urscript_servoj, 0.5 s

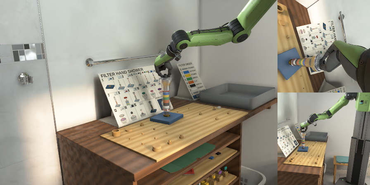R joints -1 47 91 -78 33, 400 -578 245, -34 -43 -84, 78 -63 0, 10, tips 14 29 124, 15 64 126, 6 44 64, -10 41 56. Torso joints 929. Base. Camera 880 570 427, -27 -94 -21, -95 29 -6
servoj([-0.0234, 0.8277, 1.5819, -1.3696, 0.5836])
rq_move(228)
set_thumb([0.014, 0.029, 0.124])
set_index([0.015, 0.064, 0.126])
set_middle([0.006, 0.044, 0.064])
set_ring([-0.010, 0.041, 0.056])
set_torso([0.929])
set_base([0.000, 0.000, 0.0000])

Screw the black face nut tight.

servoj([0.2934, 0.7441, 1.2696, -1.7447, 1.1735])
rq_move(255)
set_thumb([0.017, 0.047, 0.119])
set_index([0.018, 0.045, 0.119])
set_middle([0.006, 0.044, 0.063])
set_ring([-0.010, 0.043, 0.056])
set_base([0.000, 0.000, 0.0004])
